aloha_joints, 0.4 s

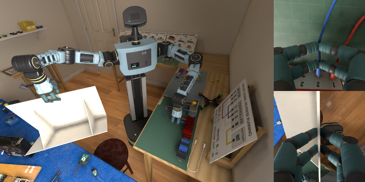R joints 150 63 -141 62 -74 116 -10, 405 -550 391, -17 0 -99, -99 0 17, 0, tips 19 -6 130, 19 6 130, -19 6 130, -19 -6 130. L joints 85 29 -113 85 86 -65 15, 501 136 21, 2 3 -100, -74 68 0, 0, tips 19 5 110, 19 -7 110, -19 -7 110, -19 7 110. Torso joints 719. Base. Camera 1009 -254 800, -76 18 -62, 29 96 -8
[1.487, 0.506, -1.974, 1.477, 1.495, -1.129, 0.270, 0.00, 0.019, 0.005, 0.110, 0.019, -0.007, 0.110, -0.019, -0.007, 0.110, -0.019, 0.007, 0.110, 2.626, 1.103, -2.459, 1.090, -1.291, 2.018, -0.176, 0.00, 0.019, -0.006, 0.130, 0.019, 0.006, 0.130, -0.019, 0.006, 0.130, -0.019, -0.006, 0.130, 0.719, 0.000, 0.000, 0.000]

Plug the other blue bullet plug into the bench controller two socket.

[1.480, 0.509, -1.972, 1.455, 1.498, -1.125, 0.246, 0.00, 0.019, 0.000, 0.106, 0.019, 0.000, 0.105, -0.019, 0.000, 0.105, -0.019, 0.000, 0.105, 2.624, 1.099, -2.457, 1.089, -1.288, 2.018, -0.175, 0.00, 0.019, 0.020, 0.114, 0.019, -0.034, 0.091, -0.019, -0.035, 0.087, -0.019, 0.034, 0.092, 0.720, 0.000, 0.000, 0.000]
